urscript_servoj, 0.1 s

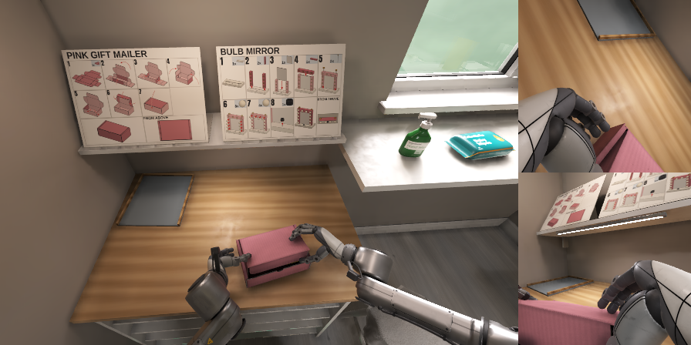R joints 14 47 -62 96 16 14 60, 499 -112 865, 2 76 -64, 83 35 43, 59, tips 12 8 134, 25 82 136, 6 84 136, -11 94 131. L joints -13 11 -42 112 -26 -61 145, 469 84 862, 60 -63 -49, -32 -76 57, 64, tips 12 -10 134, 25 -90 135, 7 -91 135, -11 -91 131. Torso joints 872. Base. Head 2 45. Camera 134 2 1574, 71 3 -70, 4 -100 0
servoj([0.2401, 0.8252, -1.0809, 1.6715, 0.2722, 0.2384, 1.0545]) # right
rq_move(110) # right
set_thumb([0.012, 0.008, 0.134]) # right
set_index([0.025, 0.082, 0.136]) # right
set_middle([0.006, 0.084, 0.136]) # right
set_ring([-0.011, 0.094, 0.131]) # right
servoj([-0.2203, 0.1954, -0.7288, 1.9554, -0.4562, -1.0664, 2.5255]) # left
rq_move(97) # left
set_thumb([0.012, -0.010, 0.134]) # left
set_index([0.025, -0.090, 0.135]) # left
set_middle([0.007, -0.091, 0.135]) # left
set_ring([-0.011, -0.091, 0.131]) # left
set_torso([0.872])
set_base([0.000, 0.000, 0.0000])
set_head([0.0395, 0.7802])

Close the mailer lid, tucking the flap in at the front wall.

servoj([0.2414, 0.8251, -1.0818, 1.6711, 0.2727, 0.2378, 1.0556]) # right
rq_move(145) # right
set_thumb([0.012, 0.011, 0.134]) # right
set_index([0.024, 0.082, 0.136]) # right
set_middle([0.006, 0.082, 0.136]) # right
servoj([-0.2188, 0.1943, -0.7304, 1.9533, -0.4561, -1.0681, 2.5242]) # left
rq_move(98) # left
set_thumb([0.012, -0.011, 0.134]) # left
set_base([0.000, 0.000, 0.0004])
